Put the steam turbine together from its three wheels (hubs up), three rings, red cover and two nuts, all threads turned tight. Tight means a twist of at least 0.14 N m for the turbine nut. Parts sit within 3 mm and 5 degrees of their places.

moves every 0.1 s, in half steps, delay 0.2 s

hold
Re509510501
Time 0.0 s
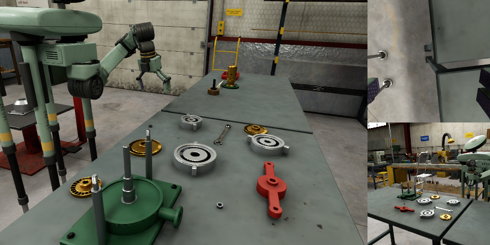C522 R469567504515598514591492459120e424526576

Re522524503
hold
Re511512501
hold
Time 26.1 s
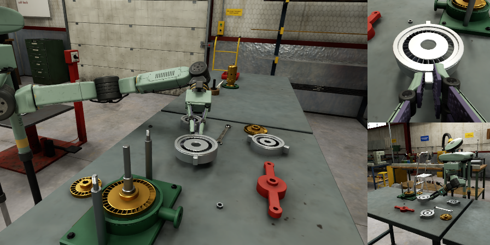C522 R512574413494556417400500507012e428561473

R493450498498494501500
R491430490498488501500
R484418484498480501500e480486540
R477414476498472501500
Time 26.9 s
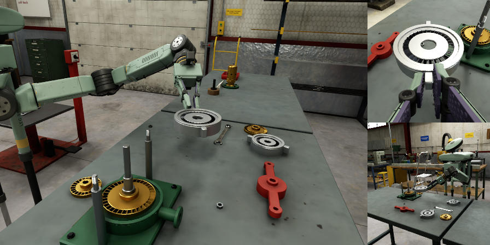C522 R505548406519556419402501478012e420554488

R455454447498468501500
R456464449498470501500
R456470449498472501500
R459476450498472501500
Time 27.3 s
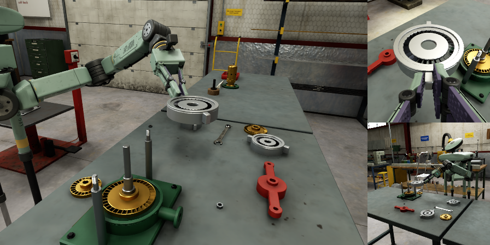C522 R496539395537556426411500455012e412544494

R459480452498474501500
R459482450497474499500e484450490
R460486454497474499500e501472483
R459486452498476501500e513482475
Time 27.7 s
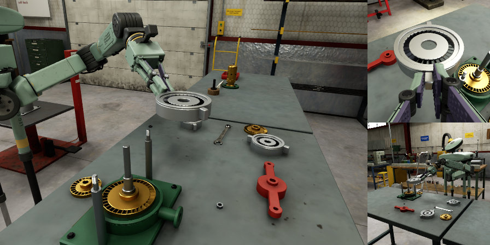C522 R487534384552556435422500437012e407530494

R456488449498474501500e520484466
R454490443497472499500e527484453
R451492440497470499500e533482441
R447494435498466501500e542482423
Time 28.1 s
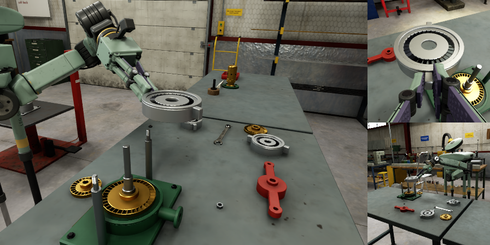C522 R478532373564556447436500423012e410526487

R445498436498466501500e547488407
R442502431497466499500e554500388
R444508432497472499500e554516383
R445516434497478499500e546522384
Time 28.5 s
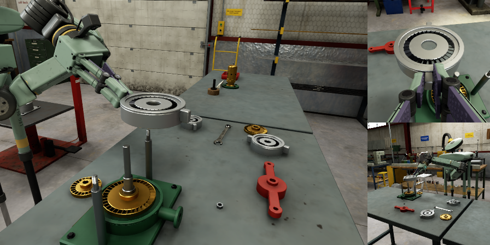C522 R467532359575556465458499409012e420523467

R459526450500488500500e528518417
R473532469500496500500
R490524489
hold
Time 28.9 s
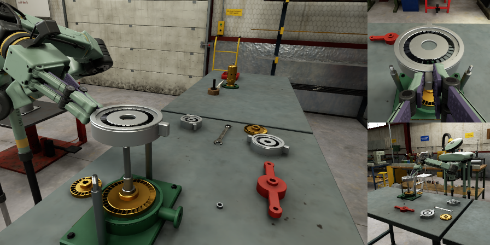C522 R458537348579556474469499405012e427527450

R499502498499500498500
hold
hold
R499504503501498496500
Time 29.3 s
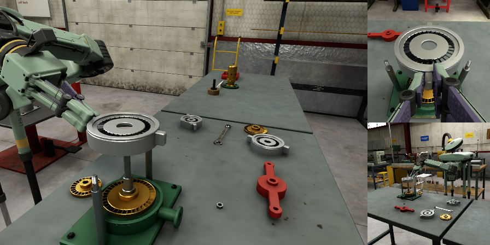C522 R457539348579556473469499405012e427527450

R499514503502498493500
R500530500502498493500
R500544500
R500558500
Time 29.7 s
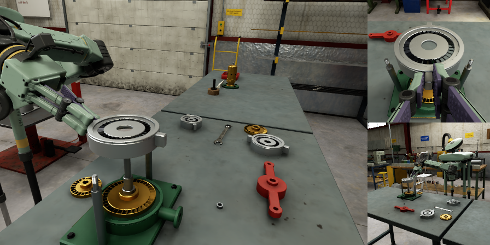C522 R457542348581554475470501405012e427528449

R501570502
R500576500
R500578500
R500564500
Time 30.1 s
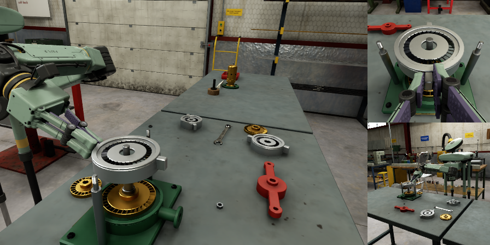C522 R457557348581553475470501405012e429533450

R498548501
R498530501
R498518501
R500508500
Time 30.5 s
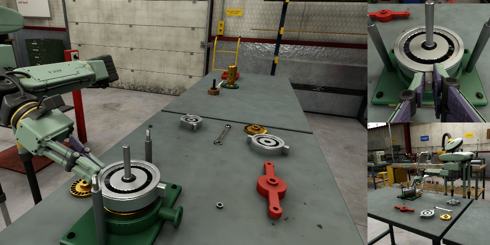C522 R457568348581553475470501405012e431538450

hold
hold
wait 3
R501496502
hold
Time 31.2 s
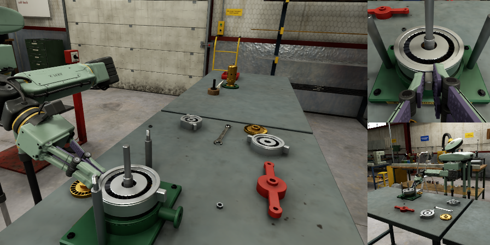C522 R457569348581554475470501405012e431539450

hold
hold
R497500499
R496504499497502499500
R497508499
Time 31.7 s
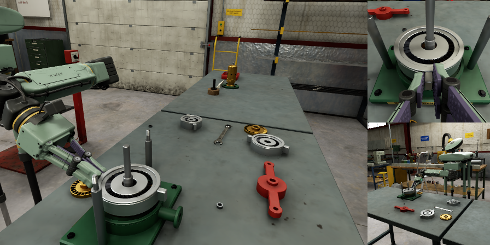C522 R458569348581554475470501405012e431539451

R500510500
R500508500
R498506501
R498504501
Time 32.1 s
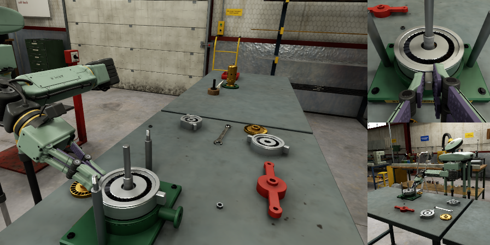C522 R457571348580554474469500405012e431540451

R498504501
hold
hold
R500502500500500500534
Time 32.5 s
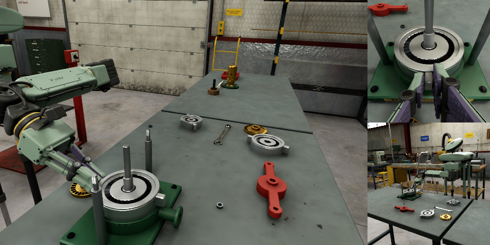C522 R457572348581553474469500405012e432541451

hold
hold
hold
hold
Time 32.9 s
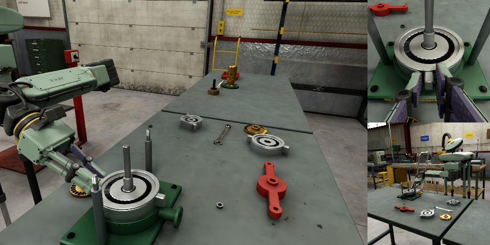C522 R457572348581553474469500405027e432541451

hold
hold
hold
R492488502
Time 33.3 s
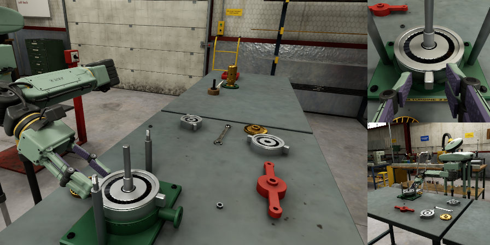C522 R457572348581553474469500405046e432541451

R479466507
R477438507
R487414504
R496398501
R500394500
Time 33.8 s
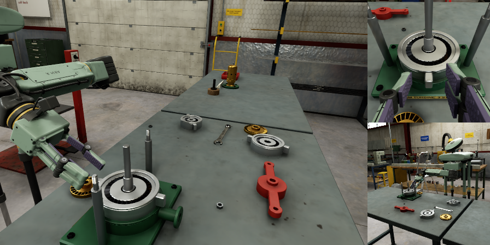C522 R454563349581553474469500405046e430535451

R500406500
R500424500
R500452500
hold
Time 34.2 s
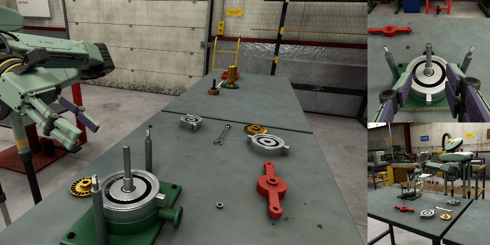C522 R453542349580553474469500405046e427527450

hold
hold
R500500500
hold
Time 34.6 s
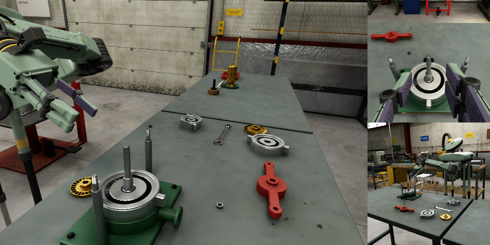C522 R453538349581553474469500405046e426526450

B501503500
B504509500
B507516500
B510522500
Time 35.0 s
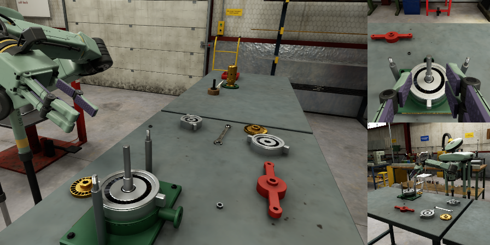C522 R454538350581553474469500405046e427526451

B512527500
B514531500
B516535500
B517538500
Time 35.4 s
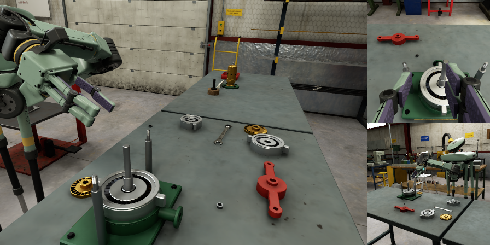C522 R462538359581553474469500405046e435526460

B519541500
B519542500
B519542500
B519541499
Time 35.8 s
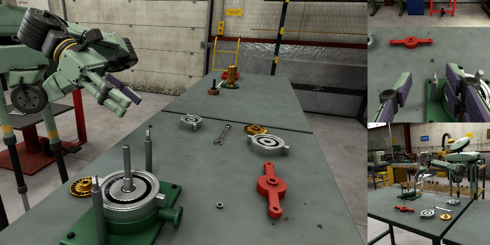C522 R474538374581553474469500405046e447526475

B518539500
B516537500
B515533500
B513530500
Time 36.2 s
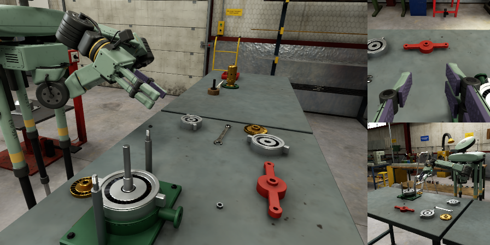C522 R487538388581553474469500405046e459526489

B511524500
B508519500
B506513500
B503506500
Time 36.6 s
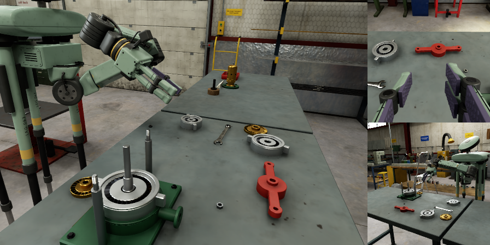C522 R494538397581553474469500405046e467526498

hold
hold
hold
hold
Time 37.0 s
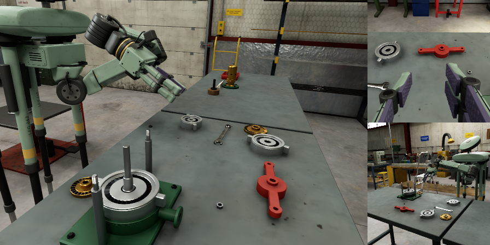C522 R495538398581553474469500405046e468526499

hold
R503500503
R522504516
R544510532
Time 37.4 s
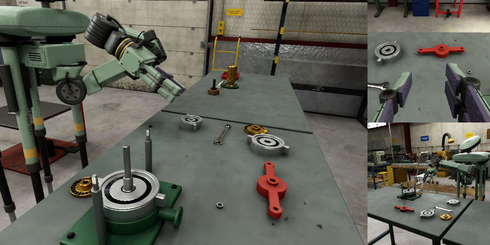C522 R496538398581553474469500405046e468526499

R566518546
R576522553
R579524554
R582526557501500504500
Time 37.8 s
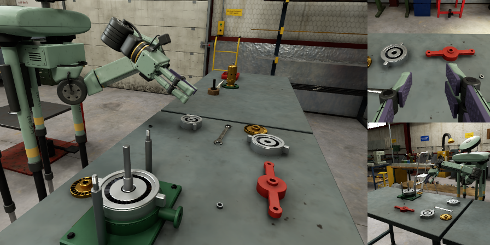C522 R508541407581553474469500405046e468532510

R580528558504500513500
R580530558507500523500
R577528555509500529500
R579530556510500530500
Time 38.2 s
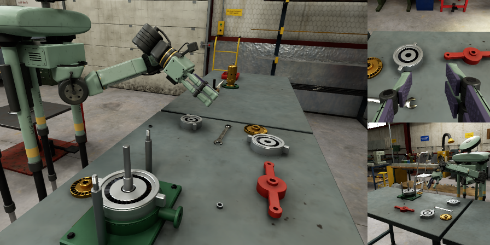C522 R525547419575561476469500405046e468539519

R577530557511500532500
R575532555511500532500
R575532555511500532500
R578534559511500532500
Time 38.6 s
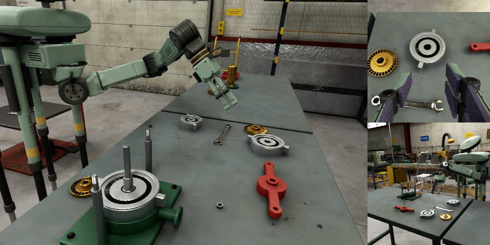C522 R542553431558579481469500405046e469541517

R577534557511500532500
R574534554510500530500
R566532546511500526500
R555528539508498518500
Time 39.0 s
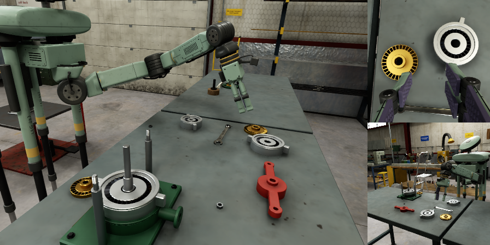C522 R559561443536592487468499405046e473540504

R547528533507498515500
R538532527505498509500
R525530517
R514518510502500499500
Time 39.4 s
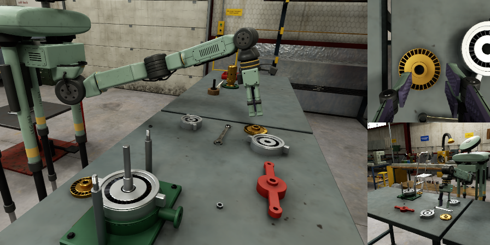C522 R569568450524597491469499405046e474539487

hold
hold
hold
R499518504
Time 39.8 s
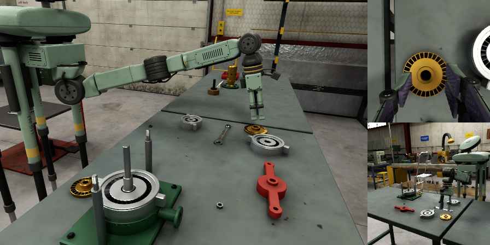C522 R570570452524597492469500405046e475540485

R500538506
R501544508
R499538504
R501528502
